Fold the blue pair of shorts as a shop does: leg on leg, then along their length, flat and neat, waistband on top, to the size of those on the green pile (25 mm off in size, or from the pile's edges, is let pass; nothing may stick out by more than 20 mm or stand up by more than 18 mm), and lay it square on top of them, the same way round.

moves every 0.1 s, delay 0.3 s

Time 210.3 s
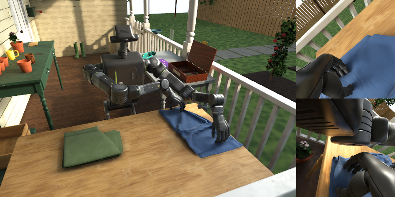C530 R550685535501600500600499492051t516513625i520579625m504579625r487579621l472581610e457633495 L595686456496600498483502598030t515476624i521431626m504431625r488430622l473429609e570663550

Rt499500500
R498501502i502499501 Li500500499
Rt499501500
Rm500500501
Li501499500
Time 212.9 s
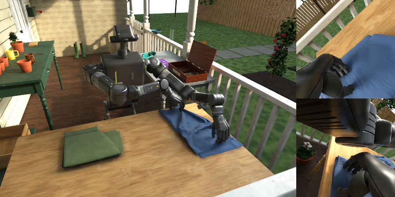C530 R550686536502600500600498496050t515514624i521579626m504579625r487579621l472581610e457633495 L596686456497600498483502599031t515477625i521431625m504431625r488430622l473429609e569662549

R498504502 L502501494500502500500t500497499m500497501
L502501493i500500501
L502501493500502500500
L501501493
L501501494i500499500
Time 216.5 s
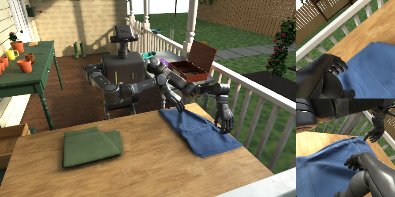C530 R545671511505600507587499452075t515502625i521592626m504592625r488592622l472593608e448629488 L599671462490599495485503599056t514488624i521417625m504417625r487416622l472414609e574656552

R503499476501512498500t500498500i500502500m500502500r500502500 L497498516t500505500m500497500l500497499
R503500475501512498500t500496500i500505500m500505500r500505500l500504498 L496500516500499502500t500504500i500495500m500496500r500495500
R504501475501512498500i500502500m500502500r500502500l500502499 L495499516t500505500i500495500r500497500l500497499
R505502475500512498500t500496500i500504500m500505500r500505500l500503498 L496500516500499502500t500504500i500495500m500495500r500495500l500497499
R506502475500512498500i500502500m500502500r500502500 L495500516t500506500i500494500r500496500l500496499
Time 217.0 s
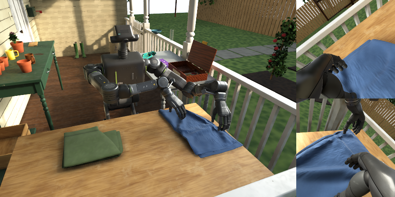C530 R546671496509599508574499432086t515496625i521598626m504597625r487598622l472598606e447627487 L598671471487599494483504598070t515496624i521411625m504411625r487411622l472408608e577661561

R507502474501512498500t500496499i500503499m500504500r500504500l500504498 L495501517500499502500m500495500r500494500l500497499
R507503473501512498500t501498500m500502500r500502500e509500506 L494501517t500506500i500494500m500497500r500495500l500497498
R508503474500512498500t500496499i500503499m500504500r500504500l499506497 L494502517499499502500m500494500r500495500l500496498
R508503476500511498500t500499500i500503499m500501500r500501500l499502499 L494502516t500505499i500497500r500495500l500496498
R507504480500509498500t500497499i500506498m501503500r500503500l500502499 L495502514500499501500i500497500m500493500r500495500
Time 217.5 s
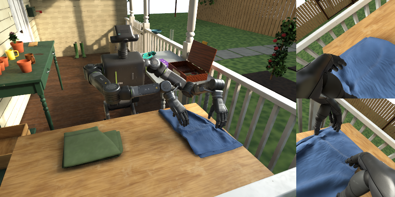C530 R550673482514599507557498418095t515491624i521600626m504603626r487603622l473601604e449628489 L596672479484599494481503598085t515504624i521402625m504405625r487403622l472403606e578664569

R505503485500507499500 L496501510500499501500t500506499i500495499m500493500r500493500l500495497
R502501491500504499500m500502500 L497500505m500494500
L498499503
Ll500499500
hold
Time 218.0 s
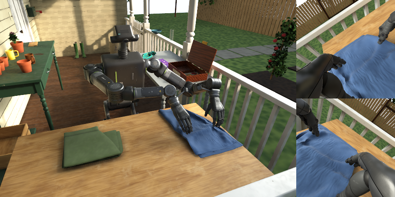C530 R553675473517598506544498410096t515488623i521604625m504606626r487607622l472604602e454629492 L594673485482598492479504598096t515512623i521395625m504395626r487394622l472397603e578667576

hold
R500500501 L499500500
R500502501500500499500 L497502499500500501500
R501505502 L495506499500501502500
R501508501501500498500 L494508499499501502500
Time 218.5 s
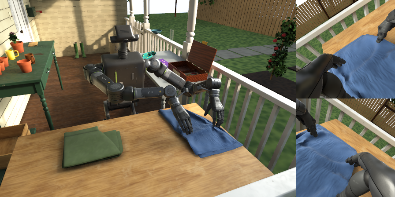C530 R553675472517598505544497410096t515487623i521604625m504606626r487607622l472604602e454630492 L594673485482598492479504598096t515513623i521395624m504394626r487393622l472396602e578667576

R502510502501500497500 L493510499499501503500
R502510502501500496500 L492511498499502503500
R502510502501500496500 L492512498499502503500
R502510502502500497500 L493511498499501503500
R502509502501500498500 L495509499499501502500
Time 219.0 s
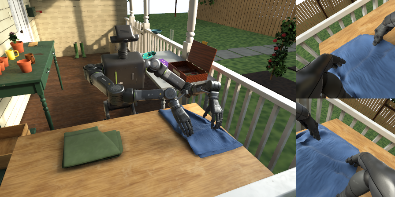C530 R555679473521598507544497410096t515487623i521604625m504606626r487607622l472604602e453633492 L591678484478597492481504598096t515513623i521395624m504394626r487393622l472396602e577670576

R501506502501500498500 L496506499499501502500
R500503501 L497503500
R499500500500500499500
hold
hold
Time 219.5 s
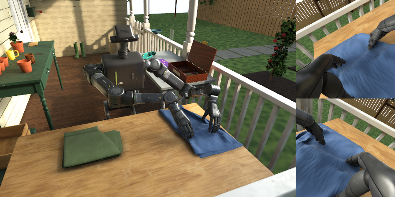C530 R557684474525597508544497410096t515487623i521604625m504606626r488607622l472604602e453636492 L589683484473596491483504598096t515513623i521395624m504394626r487393622l472396602e575672577

R499500500
R499502500 L498501500
R499503501 L498503500
L498504500
L498502501
R498500500 L498501501
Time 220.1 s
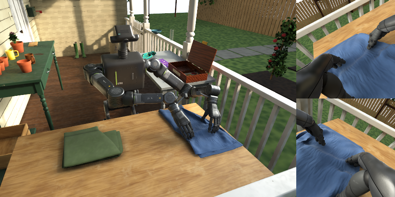C530 R557684473525596508544496410096t515487623i521604625m504606626r488607622l472604602e453637492 L589684483473596491483504598096t515513623i521395624m504394626r487393622l472396602e574673577

R499501500 L498501500
R499501501
R499501501 L499501500
R498501500500500501500 L500501501500500499500
R498501500r499499500 L500501501r501500499
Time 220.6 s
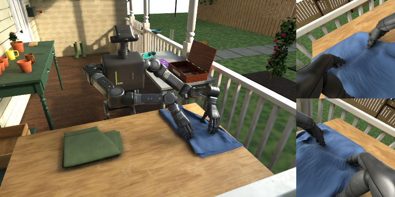C530 R557685473525596508544496410096t515487623i521604625m504606626r488607622l472604602e453637493 L588685483474596491483505598096t515513623i521395624m504394625r487393622l472396602e574673577

R497501500500500502500r498499500 L502501502501499498500
R496502499500500502500t500501500 L503501502501499498500t500499501
R496502499500501502500 L503501502501499497500
R495502499500501503500 L504502502501499497500r499501500
R495501499500501503500 L504502503501499498500t498499500r499501501
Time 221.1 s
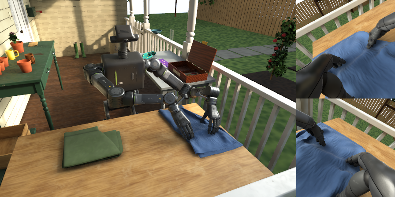C530 R556685473523597507545496411096t515487623i521604625m504607626r488607621l472604602e454637493 L589686484476597491482505598096t516513623i521395624m504393625r488393621l472396602e574673578

R495502498500500503500 L504502503501499498500
R495502498499500503500m500499500r498498501 L504502503501498497500t496499500m499501500
R495502498499501503500r497497501 L504502502t495500500
R495502498t499499499 L504502502501499498500
Rt498498499m499499500 L503502502t494499500r499500500
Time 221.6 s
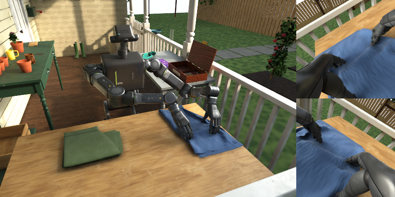C530 R555685473520598506545496411096t516488623i521604625m505607625r488608621l472604602e454636493 L591686484479597492481504598096t518512623i521395624m505393625r488393622l472396602e575672579

R496502499501501501500t498497498
Rt498497498 Lt493498500
R497502499m498498500 Lm498501500
hold
R497502499501501501500t499500500
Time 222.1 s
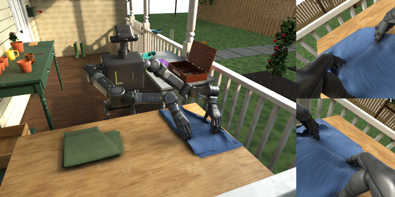C530 R554686473518598505545496411096t514484620i521604625m505607624r487606621l472604602e454636493 L593686485481598492480504598096t516513623i521395624m504393625r488393622l472396602e575672579

Rm497498501r499499501
Lm499502500
Rm497497501r500499501 Lt494498500
Rm497497501 L501503501
R497503498t499499500 L501504501501500499500m499501501
R496504498501502500500m497497501 L501504502t495497500
Rr500499500 L502505502501499499500
R497505498501502500500m497497501
R497505498t500500499 L501506501m498502501r499501500
R497506498m496496501 Lm497502501
Rt500501500r499499500
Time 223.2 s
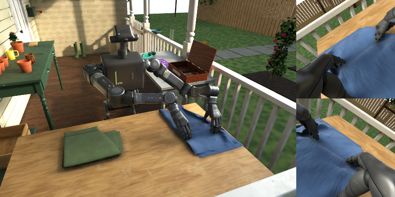C530 R554686473519598504544495410096t514484621i521604625m505607625r488607622l472604602e454637493 L593686485482598493479504598096t515513623i521395624m505393625r487393621l472396602e575672579

Rt500501501i499500500m496494501r499497500l500499500 Lt494495501i500501500m497504500r499503501l500501501
R497506499i499500500 Lt494494501m496505500r500503501
Rt500504503i500499501m497495501 L501507501t495491502i500502501m496507501r500505501l500502501
Rt500508504m499498501r500494500l500497502 Lt495490502m497507501r500505500
Rt501518506i500494502m499495501l500496503 Lt497490503i500503501m498506501r500503500l499501501
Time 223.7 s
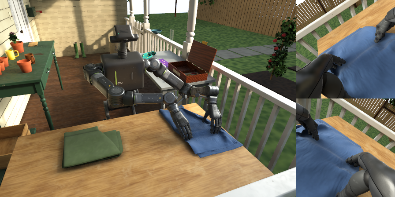C530 R554686473519598503544494410096t515484620i521604625m505606625r488606621l472603603e454637493 L593686485483598492479504598096t515512623i521396625m505393625r487394622l472396603e575672579

R498507498501502501500t501529506i500489503m499492501r500494500 L501507501t499494502m499505500r500503500
R498507498t501536505i500485503m499489501 Lt499493502m500503500l499501500
R498507498t500534504 Lt500495501m500501500r500505500l500502501
R498507497t500529502i500492501m499491501r500497501l500499501 L500506500t500484503i499506501m500504501r500505500l500502501
R498507496t499522500i500495500r500496501l500498501 L500506500500500500500t500472503i499513502m499508501r500505500l500502501
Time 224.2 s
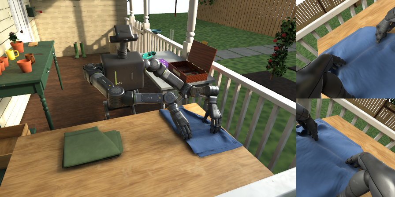C530 R554686473519598504544495410096t516489623i521598627m506606625r488602621l472600605e454637493 L593686485483598493479504598096t515510624i521399626m504396625r487397621l472399604e575672579

R498507496t498517499m499493500 Lt500466502i499516502m499510501
R498506497498501500500t498513498 Lt499470501m499509501r500503500l500502501
R498506497t498511498i500498499m499494500r500497500l500498501 Lt499475499i500508500m500506500r500503500l500502501
Rt498509498i500497499m499494500r500496500l500497501 L500508498t499481498i500505499m500505500r500504500l500503501
Rt499516494i500487497m499481498r500494500l500496502 L500507499t499484497i500505499m499505500r500504500l500503501
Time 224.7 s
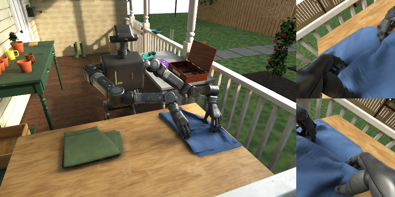C530 R554685473519598505543496410057t518518627i521584628m505597626r488597622l472597606e454637493 L593685486482598493479503598070t518493627i520413628m505403626r487403621l472403606e576672579

Rt498508496i500490497m499485499r499496500 Lt498486496i500506498m499507499r500506500l500505502
Rt497489500i500503499m499495500l500499500 Lt498485495i500513497m499516499r500510500l500509502
Rt498471502i500517500m499505501r499501500l500501500 L500505500t498492497m499516499r500515500l500514502
Rt498470501i500517500m499507500 Lt498500500i500507499m499512500r500517500l500516501
R497505500t498473499m499507500l501500500 Lt499505501m499508500r500514501l500513500
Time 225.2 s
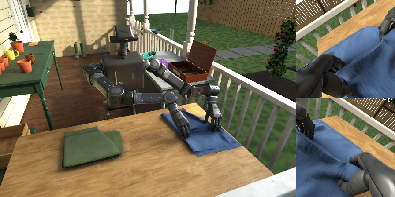C530 R554686472519598503543494410032t517532622i521573625m505586625r488591621l472593608e454637493 L593686485482598493480504598041t518472624i520421626m505411625r488409621l472408608e575672579

Rt497478498m498505500l501500500 Lt499506501r500511500l500509500
Rt497483498 Lt499505501m499504500r500508500l500505500
Rt497488498m498503501r499501500 L499505502t499504501i500499500l500503500
Lt499504501
Rt498498500 Lt499503501r500504500
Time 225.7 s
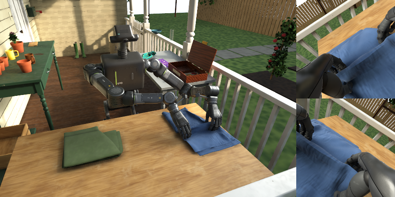C530 R554685472519598504543495410077t516499624i521591625m505592625r488592621l473594608e454637493 L593686485483598492480505598029t516471623i520430625m505425625r488427622l472428609e575672579

Rt499508502i500498500m499499500r500495500l500496502 Ll500501500
Rt500516502i500494500m499497500r500493500l500494502
Rt501524502i500490500m500494500 Lt499503501
Rt501526501i500490500m500493500r500495500
Rt500517500i500494500r500495500l500497500 Li500500501
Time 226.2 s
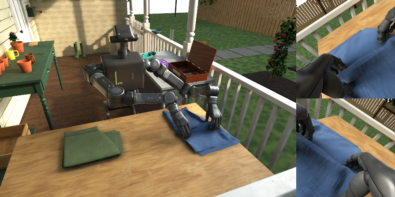C530 R554685473519598503543495410082t515494624i521590625m504592625r487592621l473592608e454637493 L593686485483598492480505598030t516473624i521429625m504426625r488429622l472430609e575672579

Rt499508499m499494500r500493500l500494500 Lr500504500l500501500
Ri500498500m499493500r500491500l500492500 Lm500501501
Rt498502499m499493500r500491500l500493500 Li500501500l500502500
Rt498502500m499494501r500492500 Lr500502499
Rt498502500i500499500m499495501r500494500l500497500 Lt499502500i501501500m500501500
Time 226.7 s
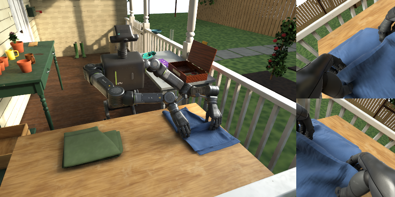C530 R554685473519598504543495410055t517513625i521580625m505587625r488584621l473583610e454637493 L593686485483598492480505598030t516473624i520429626m504427625r488430622l472431609e575672579

Rt498501500r500495500l500497500
Li500501500r499500500
Rm499497500r500496500
Rt498501500m499498500r500497500 L500506502500500500500
R497505501500500500500t498498500i500504500m499501500r499503500l499506501 L499506503499499500500t499504501i500499500r500499500l500498500
R497505501499500500500i500505500m499503500r499506500l500509500 L499506504498499500500t499505501i500498500r500497500l500495500
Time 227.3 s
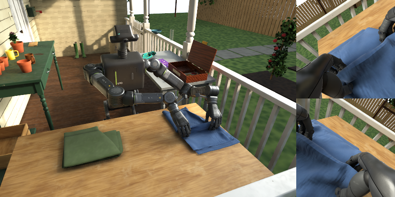C530 R554685472519598503543494410052t517512624i521578625m505581625r488577622l473576610e454637493 L593686485483598492480505598029t516473624i521430625m505428625r488431621l472432609e575672579

Rt498495500i500508500m499505500r500510500l500511499 L499506503t499506501i500497500m499500500r500497500l500493500
R498506500t498497500i500503500m499502500r500506500l500505499 Lt499508501m499500500r500497500
R498506500499501500500t497497500m499501501r500504500 L499507502t499509501
R498505500t497501500i501500500r500497500l500496500 Lt499511501
Rt498507500i500497500m499499500r500495500l500495500 Lt499511502
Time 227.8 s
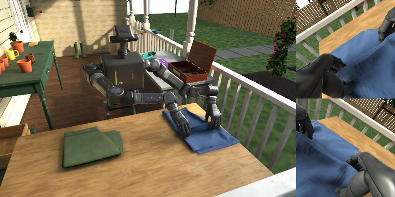C530 R554685473520598502544493410057t517513624i521585625m505584625r488584622l472586609e453637492 L593686485483598488479508597029t516472623i521428626m504427625r488428621l472426609e575673581

R498506499499500500500t499516498i500493499m500496499 L499507501t498512502
Rt500526495i499487499m500493499 Lt498512502m500502500
Rt500529493i500486498m500491499r500496500l500498500 Lt498513502
R499505499499501500500t500522494i500488498m499489499r500494500l500495500
R498504500499501500500t500514496i500490498m499488499r500492500l500493500 L499507502t498513502r499499501
